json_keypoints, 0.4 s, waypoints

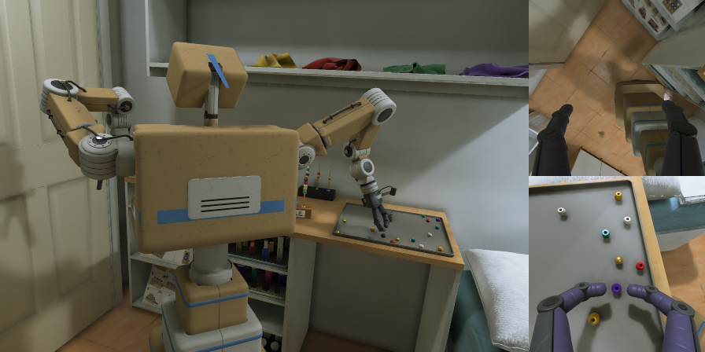R -24 -638 34, -39 -28 -88, -59 81 0, 26, tips 0 -22 130, 0 21 130. L 409 216 137, 0 0 -100, 0 -100 0, 126, tips 0 75 146, 0 -74 147. Base. Camera -936 276 521, 88 -41 -25, -41 -91 5
{"right": {"points": [23.2, -603.9, 139.2, -10.1, -656.2, 33.9, -37.1, -619.1, 34.1], "thumb": [0.0, -21.7, 129.9], "index": [0.0, 20.8, 130.3]}, "left": {"points": [408.9, 216.2, 256.6, 408.7, 143.2, 136.6, 408.7, 289.3, 136.6], "thumb": [0.0, 74.6, 146.0], "index": [0.0, -74.0, 146.6]}, "base": [0.0, 0.0, 0.000]}

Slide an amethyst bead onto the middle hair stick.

{"right": {"points": [24.5, -604.4, 111.5, -8.9, -656.7, 6.3, -35.9, -619.6, 6.4], "index": [0.0, 21.2, 130.4]}, "left": {"points": [408.7, 216.3, 256.6, 408.7, 143.3, 136.6, 408.7, 289.4, 136.6]}, "base": [0.2, 0.1, 0.000]}
